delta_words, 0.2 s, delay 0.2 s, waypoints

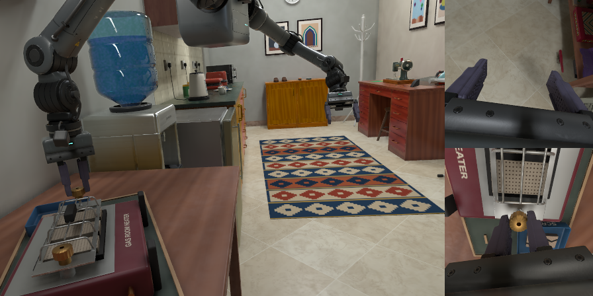R -349 242 666, 0 100 0, -85 0 -53, 27. L 460 238 1223, -10 67 -73, -99 3 16, 94. Base. Camera 378, -2 25 97, 100 8 0

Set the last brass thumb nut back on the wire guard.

R down 10 tipaway 0 close 9 L up 1 B500500500
